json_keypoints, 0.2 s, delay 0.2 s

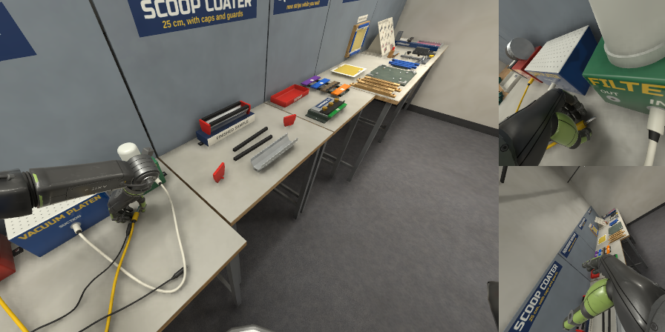R 500 -209 1429, 80 56 -19, 57 -82 -3, 96, tips 15 -12 123, 21 106 124, 4 106 125, -13 107 122, -28 104 102. L 523 312 843, 5 -3 -100, 0 -100 3, 25, tips 15 -27 124, 21 -67 125, 4 -67 126, -12 -67 122, -28 -69 109. Base. Camera 106 -11 1401, 71 -9 -69, -13 -99 0
{"right": {"points": [403.2, -276.4, 1452.8, 466.9, -161.3, 1431.0, 532.7, -256.8, 1427.9], "thumb": [14.9, -12.0, 123.1], "index": [21.1, 105.6, 124.2], "middle": [3.9, 106.3, 125.3], "ring": [-12.5, 106.7, 121.6], "little": [-28.2, 104.4, 102.2]}, "left": {"points": [516.7, 315.7, 962.5, 522.5, 289.5, 843.4, 522.6, 334.7, 842.0], "thumb": [14.6, -26.6, 124.5], "index": [21.0, -66.7, 125.0], "middle": [3.8, -67.1, 125.7], "ring": [-12.3, -67.4, 121.8], "little": [-27.9, -69.2, 109.5]}, "base": [0.0, 0.0, 0.000]}

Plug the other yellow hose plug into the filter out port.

{"right": {"points": [401.9, -276.4, 1453.2, 465.6, -161.3, 1431.7, 531.4, -256.7, 1428.6]}, "left": {"points": [514.8, 294.0, 958.6, 520.0, 267.3, 839.5, 522.3, 312.7, 838.2], "thumb": [14.5, -26.5, 124.5], "index": [21.0, -66.6, 125.0], "middle": [3.8, -67.2, 125.7], "ring": [-12.3, -67.4, 121.7], "little": [-27.9, -69.4, 109.5]}}
